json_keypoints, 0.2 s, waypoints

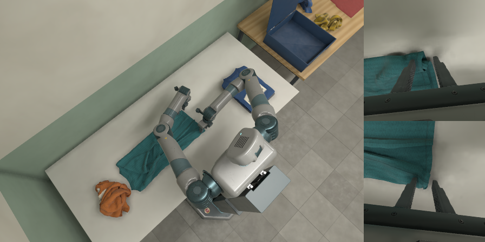R 381 -144 822, 0 11 -99, 0 -99 -11, 40. L 603 -119 825, 0 14 -99, -1 -99 -14, 46. Base. Camera 94 324 2425, 26 -23 -94, -68 -73 -1
{"right": {"points": [381.4, -157.0, 941.8, 381.3, -114.4, 825.7, 381.0, -173.6, 819.2]}, "left": {"points": [603.3, -135.9, 943.4, 602.8, -152.2, 820.0, 603.3, -86.4, 829.2]}, "base": [0.0, 0.0, 0.000]}

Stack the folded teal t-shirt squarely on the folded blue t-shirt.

{"right": {"points": [381.2, -157.2, 935.6, 381.0, -114.5, 819.5, 380.8, -173.8, 813.0]}, "left": {"points": [602.8, -135.3, 935.9, 602.3, -151.6, 812.5, 602.8, -85.8, 821.7]}, "base": [0.0, 0.1, 0.000]}
